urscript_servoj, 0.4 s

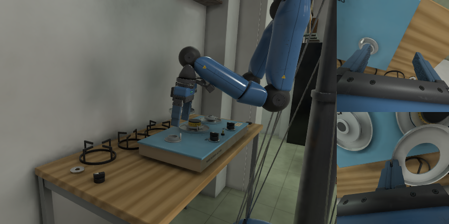R joints -19 13 99 0 -112 31, 486 -79 156, 0 -1 -100, 21 98 -1, 4. L joints 15 -3 124 1 -114 -16, 402 299 182, 11 2 -99, 3 100 2, 94. Torso joints 775. Base. Camera 142 1095 394, 35 -91 -22, -93 -36 2
servoj([-0.3289, 0.2336, 1.7207, -0.0082, -1.9556, 0.5344]) # right
rq_move(243) # right
servoj([0.2624, -0.0599, 2.1605, 0.0147, -1.9902, -0.2848]) # left
rq_move(0) # left
set_torso([0.775])
set_base([0.000, 0.000, 0.0000])

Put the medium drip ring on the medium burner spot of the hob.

servoj([-0.5972, 0.3313, 1.5787, 0.0010, -1.9088, 0.8058]) # right
rq_move(255) # right
servoj([0.4940, 0.1872, 1.9092, 0.0041, -1.9847, -0.4575]) # left
set_base([0.000, 0.000, 0.0001])
